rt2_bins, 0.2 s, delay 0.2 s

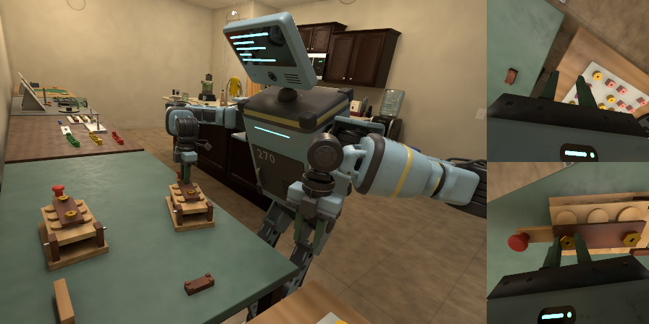R 365 -224 107, 0 0 -100, 12 99 0, 25. L 361 342 172, 0 0 -100, -27 96 0, 34. Base. Camera 831 620 512, -64 -71 -31, -76 64 10

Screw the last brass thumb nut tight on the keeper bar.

0 128 128 128 128 128 127 255 128 128 128 128 128 128 176 128 128 128
